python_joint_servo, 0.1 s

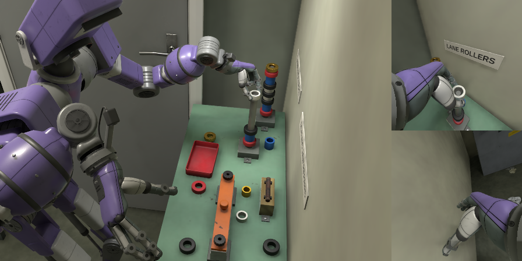R joints 42 94 14 144 63 -106 162, 397 -376 1258, 85 7 -52, -7 -97 -25, 96, tips 15 -12 123, 21 106 124, 4 106 125, -13 107 122. L joints 41 37 1 117 19 -92 76, 542 345 1035, 44 -29 -85, -55 -83 0, 19, tips 15 -23 124, 15 -69 125, 6 -44 66, -10 -42 59. Torso joints 472. Base. Camera 519 -823 1852, -11 75 -65, 99 15 0
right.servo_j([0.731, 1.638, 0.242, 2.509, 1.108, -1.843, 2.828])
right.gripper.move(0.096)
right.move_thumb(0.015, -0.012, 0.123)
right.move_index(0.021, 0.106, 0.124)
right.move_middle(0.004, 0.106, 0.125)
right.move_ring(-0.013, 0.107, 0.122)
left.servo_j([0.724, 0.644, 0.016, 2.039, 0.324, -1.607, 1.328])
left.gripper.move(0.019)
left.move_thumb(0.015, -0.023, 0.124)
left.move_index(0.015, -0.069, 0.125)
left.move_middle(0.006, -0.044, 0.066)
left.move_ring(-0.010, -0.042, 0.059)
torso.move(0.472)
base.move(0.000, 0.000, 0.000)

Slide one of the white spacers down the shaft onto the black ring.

right.servo_j([0.732, 1.639, 0.243, 2.509, 1.109, -1.842, 2.829])
left.servo_j([0.667, 0.635, 0.014, 2.026, 0.299, -1.541, 1.337])
left.gripper.move(0.004)
left.move_thumb(0.015, -0.028, 0.124)
left.move_index(0.015, -0.063, 0.124)
